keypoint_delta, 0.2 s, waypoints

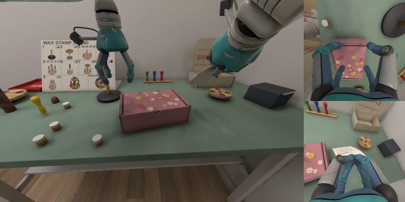R 194 63 302, 26 58 77, 79 32 -52, 2, tips 0 -7 123, 5 0 123, 0 8 124, -7 0 122. L -108 97 324, 1 100 -1, -85 2 52, 78, tips 0 46 123, 47 0 123, 0 -46 124, -46 0 123. Base. Head -3 30. Camera 1103, 0 50 87, 100 0 0

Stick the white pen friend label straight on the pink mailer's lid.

R449497499505505494498502498t500509494i482499488m499487493r512499493 L500500500496500502503500498t500500501i500500500m500500500r499500500 B500500500
